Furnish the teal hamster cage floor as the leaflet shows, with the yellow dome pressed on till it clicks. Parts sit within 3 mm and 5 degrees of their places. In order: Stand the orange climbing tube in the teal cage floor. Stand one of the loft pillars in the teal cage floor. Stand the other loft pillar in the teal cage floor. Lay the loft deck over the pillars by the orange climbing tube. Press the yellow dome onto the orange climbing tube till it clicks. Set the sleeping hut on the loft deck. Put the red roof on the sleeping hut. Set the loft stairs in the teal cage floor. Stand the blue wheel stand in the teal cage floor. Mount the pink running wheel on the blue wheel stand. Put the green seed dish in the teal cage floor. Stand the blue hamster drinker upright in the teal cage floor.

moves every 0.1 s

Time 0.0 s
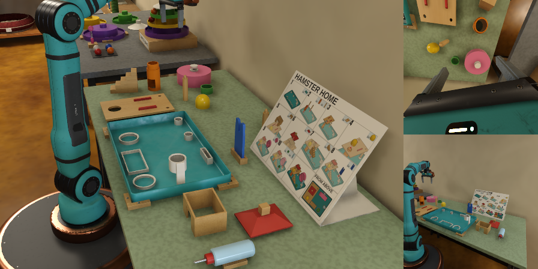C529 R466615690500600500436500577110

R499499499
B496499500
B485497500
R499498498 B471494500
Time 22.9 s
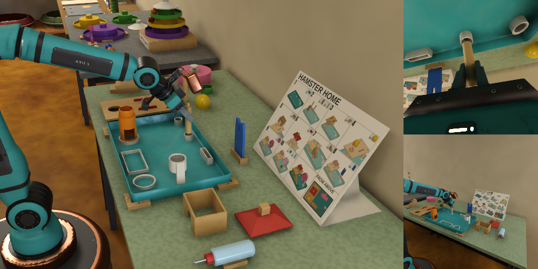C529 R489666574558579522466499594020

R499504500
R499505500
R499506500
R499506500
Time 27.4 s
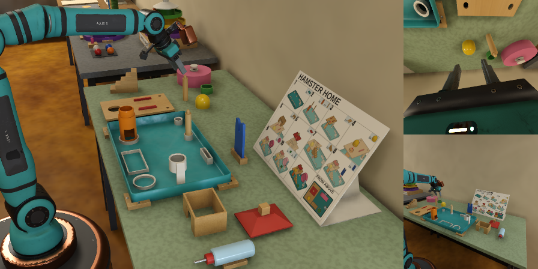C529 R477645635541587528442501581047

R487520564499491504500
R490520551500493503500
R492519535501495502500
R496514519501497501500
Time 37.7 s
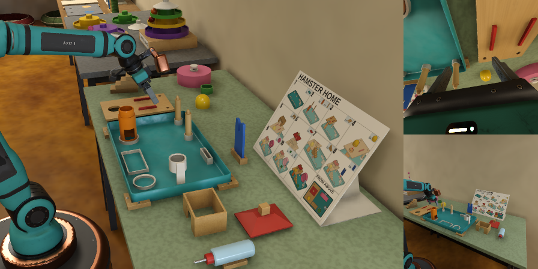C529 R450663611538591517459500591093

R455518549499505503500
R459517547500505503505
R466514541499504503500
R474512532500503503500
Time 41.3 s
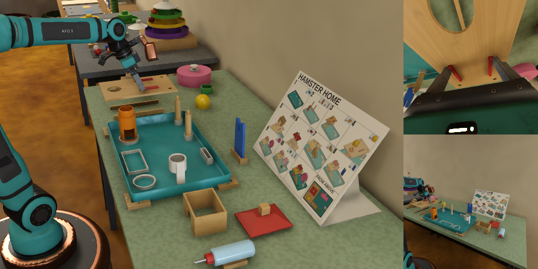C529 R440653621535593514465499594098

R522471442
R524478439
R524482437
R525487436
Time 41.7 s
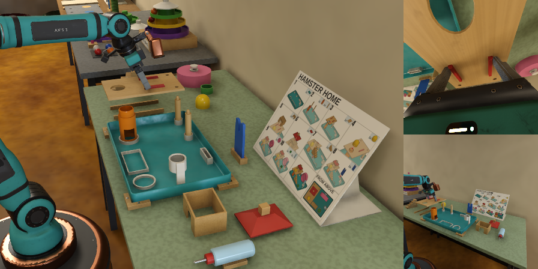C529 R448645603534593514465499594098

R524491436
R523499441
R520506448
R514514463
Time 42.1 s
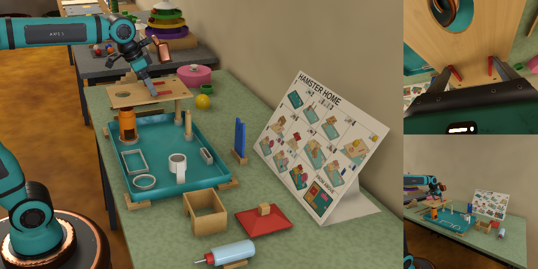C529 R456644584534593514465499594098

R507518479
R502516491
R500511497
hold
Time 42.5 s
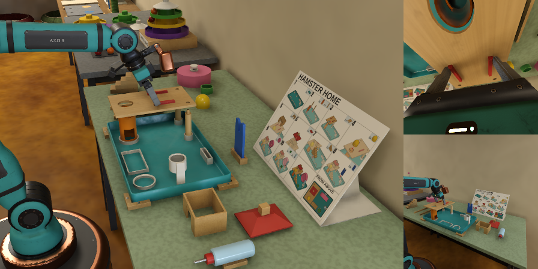C529 R458650578535593513466499594098

hold
hold
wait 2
R499500500
R499501500
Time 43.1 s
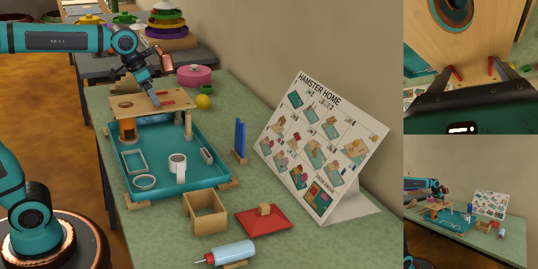C529 R458650578535593513466500594098

R499502500
R499503500
R499504500
R499504500
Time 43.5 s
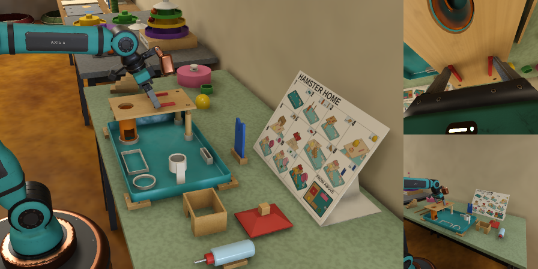C529 R458652579535593513466500594098

R499504499
R499504499
R499505499
R499505500
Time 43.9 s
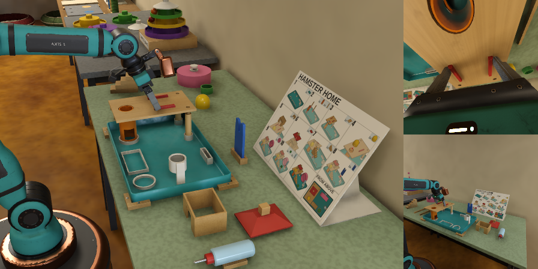C529 R458654578535593513466500594098

R499505500
R499505499
R499505499
R499505499
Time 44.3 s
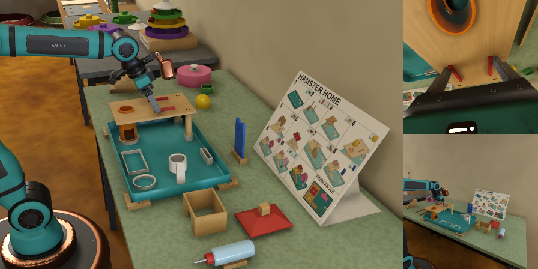C529 R458656578535593513466500594098

R499505500
R499505500
R499504500
R499502499
R499502499
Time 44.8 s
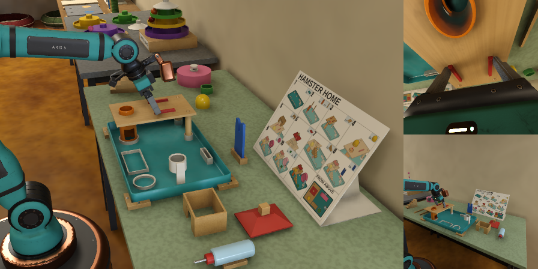C529 R458657579535593513466500594098

hold
hold
R499498499
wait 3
R499499500500500500512
hold
hold
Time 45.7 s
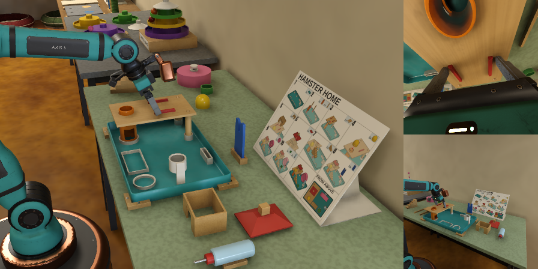C529 R458657579535593513466500594110

hold
R499496499
R499488499
R502479504500500500497
R510472517500499499500
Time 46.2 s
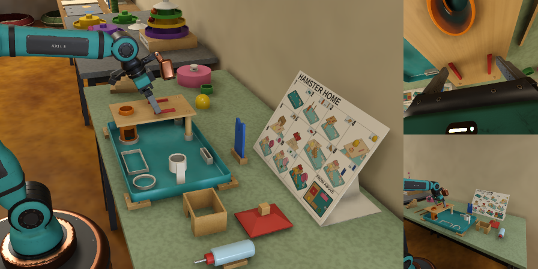C529 R458655579535593513466500594107

R519474532501498498496
R528483547501496498500
R533494555501495498496
R535502560501495498500
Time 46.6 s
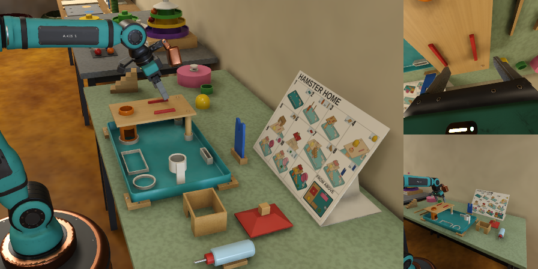C529 R465648591536592515462500593099

R535506560502495497496
R535508560502495497500
R535509560502495496496
R535512560502495497500
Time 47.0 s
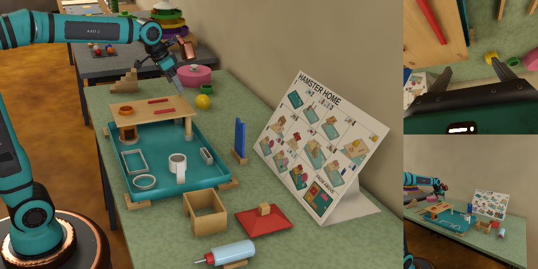C529 R476651611538591518457500590091

R534515559502495497497
R533521558502495497500
R531526554502495497500
R527533546502496497500
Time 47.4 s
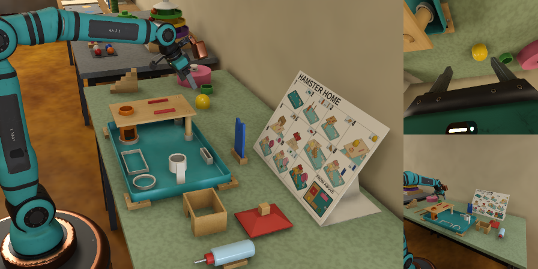C529 R487657630539589521453500588088

R521535535
R513533522501498498500
R507526512501499499497
R502517504501499499497
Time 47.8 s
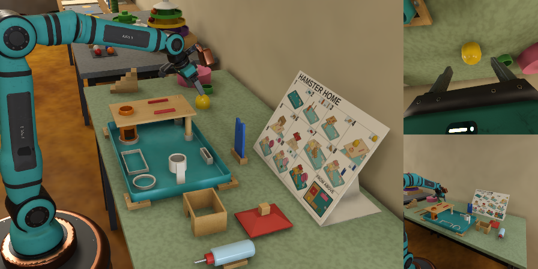C529 R493668640541588523450500587085

R500510501
hold
hold
hold
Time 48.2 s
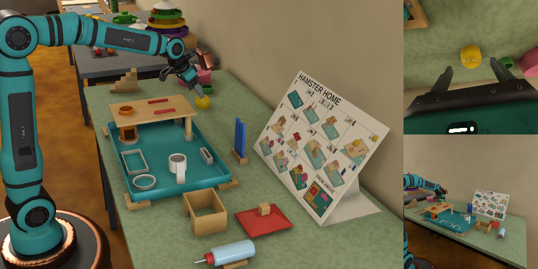C529 R493671640541588524450500587085

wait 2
R504507502
R508516505
R513526508
R515531509
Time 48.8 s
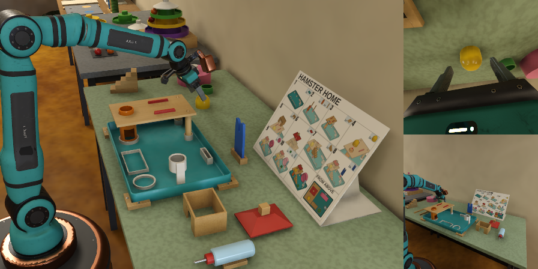C529 R495675642541588524450500587085

R514529508
R511524506
R507516504
R504509502
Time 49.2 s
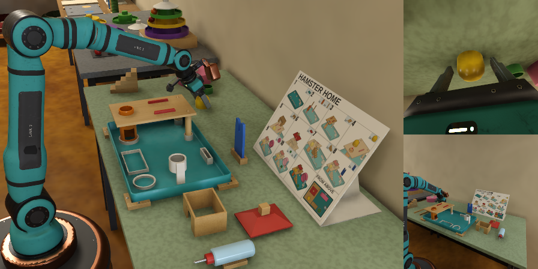C529 R500684644541588524450500587085

hold
hold
hold
R499499500500500500462
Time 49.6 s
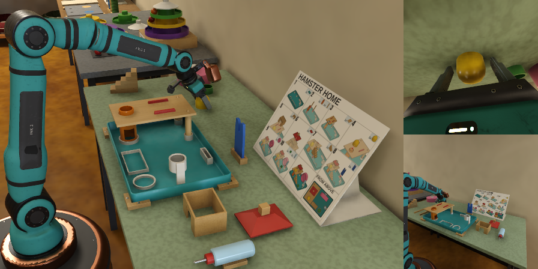C529 R500685644541588524450500587085

hold
hold
hold
hold
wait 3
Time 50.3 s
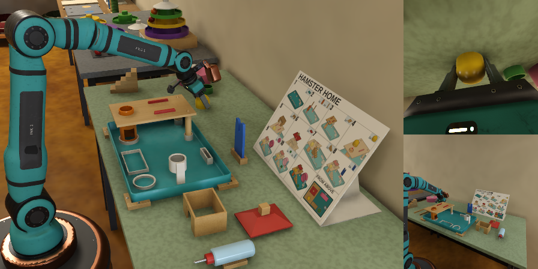C529 R500685644541588524450500587058

R499488499
R498476498
R495459495
R491448490
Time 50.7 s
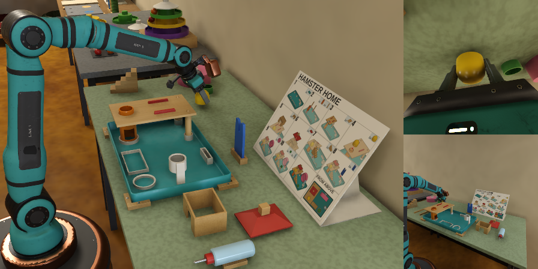C529 R499678644541588524450500587058

R484442482
R476443473
R468450465
R462459459
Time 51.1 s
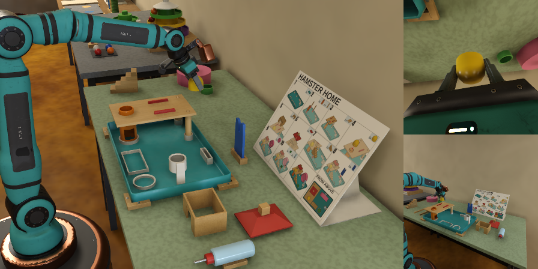C529 R492660635541588524450500587058

R458469454
R456477451
R454483449
R453487448
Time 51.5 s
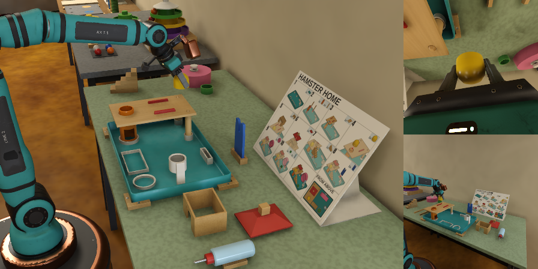C529 R478653619541588524450500586058

R453488448
R453489448
R453489448
R453489448
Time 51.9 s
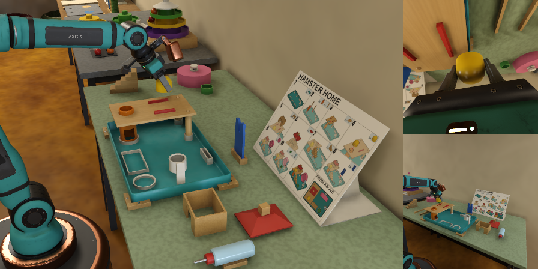C529 R464650602541588524450500586058

R453490448
R453490448
R453491448499500500500
R453493449
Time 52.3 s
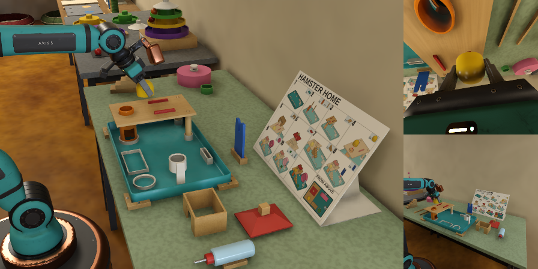C529 R449647586541588524450500586058

R455497451
R460501456
R471508468
R482513480
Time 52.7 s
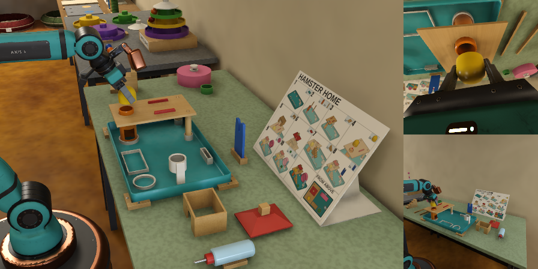C529 R437647572541588524450500586058

R492514491
R498510496
R500506499
hold
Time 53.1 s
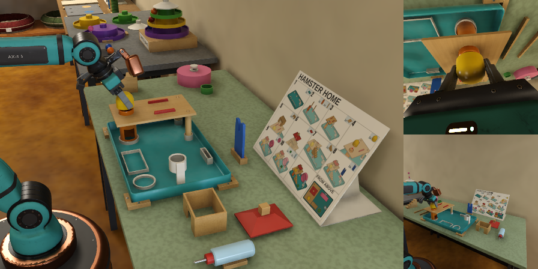C529 R436651571541588524450500586058

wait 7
R500500500
R501501500
R501503500
R501504500
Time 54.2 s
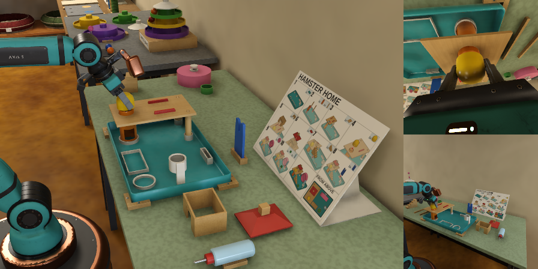C529 R436652571541588524450500586058

R500505500
R500505500
R500506499
R500506499
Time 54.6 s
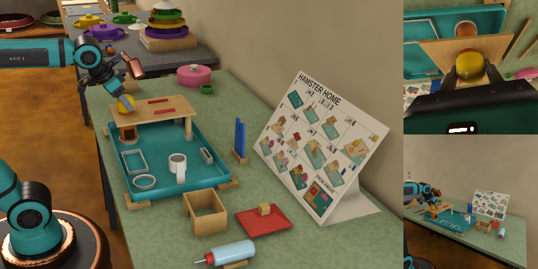C529 R436654571541588524450500586058

R499506499
R499506500
R499506500
R500506500
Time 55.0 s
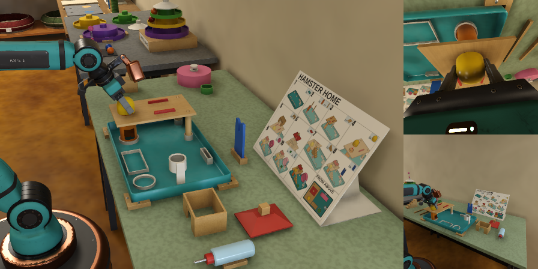C529 R436656571541588523450500587058

R500506500
R500506500
R500508499
R500510499
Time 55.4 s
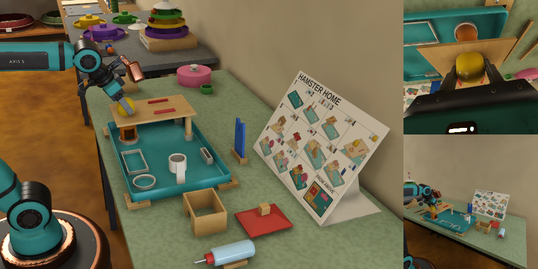C529 R436656571542588524450500586058

R500511500500500501500
R500511500
hold
hold
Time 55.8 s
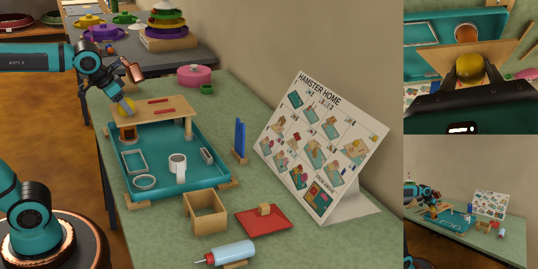C529 R436657571542588524450500586058

R500507500
R500504500
R500502500
R500499500
R500498500
hold
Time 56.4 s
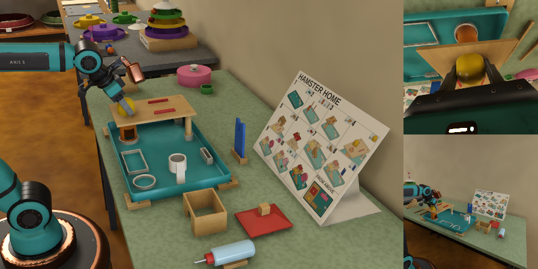C529 R436657571541588524450500587058

hold
hold
R500498499500500500515
hold
hold
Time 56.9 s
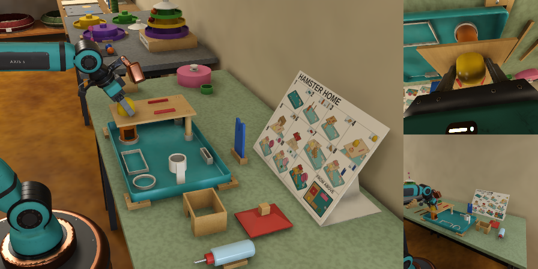C529 R436657571541588524450500586073

R500499500
R500493500
R500483500
R502469496
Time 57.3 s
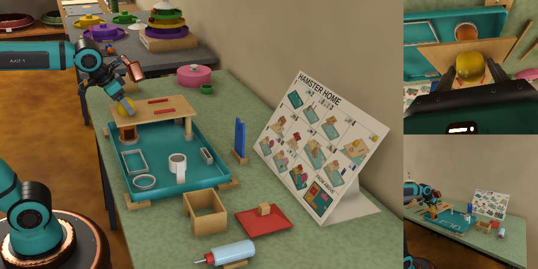C529 R436655571541588524450500586073

R505456490500501500500
R512453479500502501494
R521459464
R529473452499503502496
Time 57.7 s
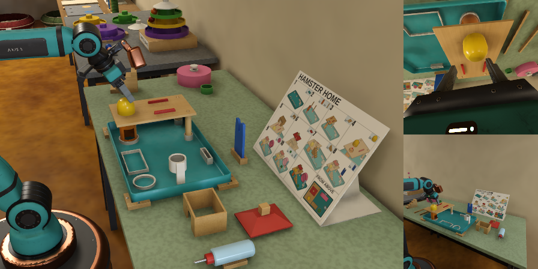C529 R439641566540588523451499587067

R534486443499504502500
R536497440499504502496
R536505438499504502500
R536509438499504501495
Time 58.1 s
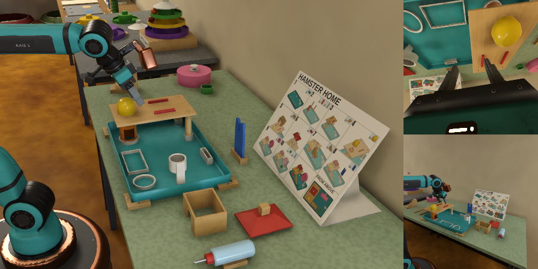C529 R450638548539589522454498589059

R536511438498504501500
R536512438498504501496
R536512438498504502500
R535513438498504502496
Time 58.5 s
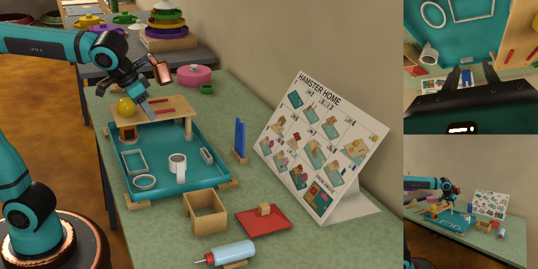C529 R462642528539590519458499591050

R535513438498505502500
R535513438498505502496
R535513439
R535513439499504501496
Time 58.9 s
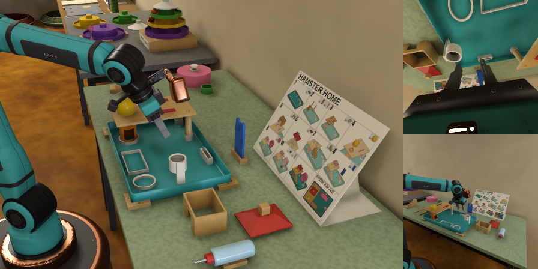C529 R474646509537591516462499593042

R535515440499504501500
R534519441498504501496
R533524442498504501500
R530530447498504501497
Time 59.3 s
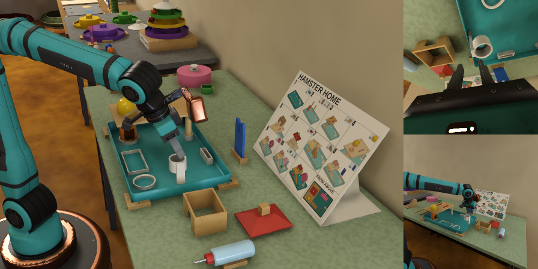C529 R486652490536592514466499594034

R526535455
R519536467499502501500
R511533480
R505525490499501500500
